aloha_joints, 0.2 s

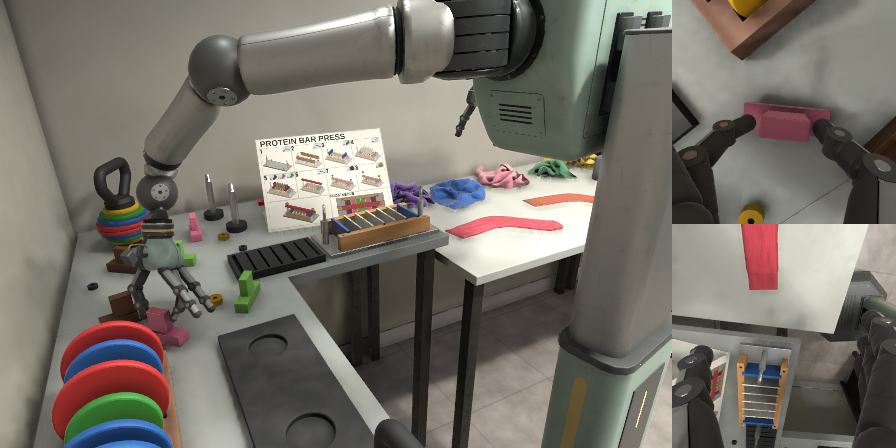R joints 126 55 -131 121 -71 12 -30, 454 -304 261, 1 0 -100, -100 -2 -1, 126, tips 0 -75 145, 23 74 147, 0 74 147, -23 74 147. L joints 87 55 -131 56 -69 9 -47, 441 648 65, -27 24 -93, 78 62 -6, 51, tips 0 35 145, 23 -103 129, 0 -33 147, -23 -103 129. Torso joints 903. Base. Camera -367 762 548, 76 -51 -39, -57 -82 -4
[1.521, 0.953, -2.291, 0.979, -1.200, 0.156, -0.823, 0.40, 0.000, 0.035, 0.145, 0.023, -0.103, 0.129, 0.000, -0.033, 0.147, -0.023, -0.103, 0.129, 2.204, 0.955, -2.279, 2.107, -1.241, 0.207, -0.531, 1.00, 0.000, -0.075, 0.145, 0.023, 0.074, 0.147, 0.000, 0.074, 0.147, -0.023, 0.074, 0.147, 0.903, 0.000, 0.000, 0.000]

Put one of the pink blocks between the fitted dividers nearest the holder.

[1.521, 0.953, -2.291, 0.979, -1.200, 0.155, -0.823, 0.33, 0.000, 0.030, 0.145, 0.023, -0.103, 0.129, 0.000, -0.028, 0.147, -0.023, -0.103, 0.129, 2.204, 0.955, -2.279, 2.107, -1.241, 0.207, -0.531, 1.00, 0.000, -0.075, 0.145, 0.023, 0.074, 0.147, 0.000, 0.074, 0.147, -0.023, 0.074, 0.147, 0.903, 0.000, 0.000, 0.000]
